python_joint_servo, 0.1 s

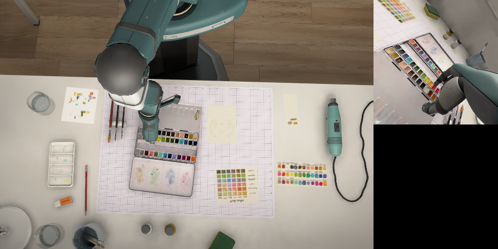R joints 33 59 136 -40 -13, 331 -169 800, -24 -1 -97, 90 -37 -22, 34, tips 15 11 125, 15 78 125, 6 43 74. Torso joints 754. Camera 573 -121 2021, -18 6 -98, 29 96 0
arm.servo_j([0.579, 1.030, 2.377, -0.703, -0.234])
arm.gripper.move(0.034)
arm.move_thumb(0.015, 0.011, 0.125)
arm.move_index(0.015, 0.078, 0.125)
arm.move_middle(0.006, 0.043, 0.074)
torso.move(0.754)

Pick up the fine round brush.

arm.servo_j([0.589, 1.010, 2.355, -0.626, -0.397])
arm.gripper.move(0.020)
arm.move_thumb(0.015, 0.021, 0.125)
arm.move_index(0.015, 0.066, 0.125)
